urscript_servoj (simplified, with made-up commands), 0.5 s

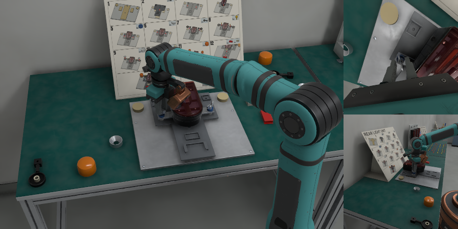R joints -27 1 107 0 71 168, 591 272 74, -1 0 -100, 63 -77 0, 24. Base. Camera -447 483 1035, 71 -17 -68, -23 -97 1
servoj([-0.4720, 0.0256, 1.8722, 0.0033, 1.2452, 2.9259])
rq_move(200)
set_base([0.000, 0.000, 0.0000])

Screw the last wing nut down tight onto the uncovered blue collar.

servoj([-0.4732, 0.0199, 1.8490, 0.0006, 1.2763, 2.5324])
set_base([0.000, 0.000, -0.0001])
